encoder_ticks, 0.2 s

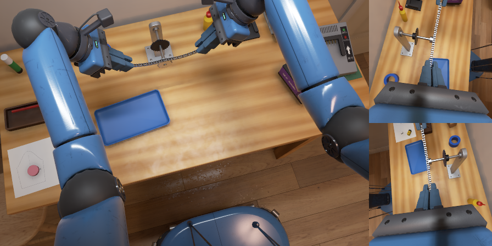R joints -7 34 67 35 -95 102, 629 -22 196, 0 57 -82, 100 0 0, 6. L joints 8 35 65 36 -103 89, 631 169 194, 0 -57 -82, -100 0 0, 6. Torso joints 772. Camera 258 114 851, 28 -7 -96, -25 -97 -1
1971,2435,2807,2445,969,3206,6,2143,2446,2785,2453,877,3060,6,772

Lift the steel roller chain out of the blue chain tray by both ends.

1967,2434,2782,2446,994,3194,0,2140,2442,2764,2453,901,3048,0,772
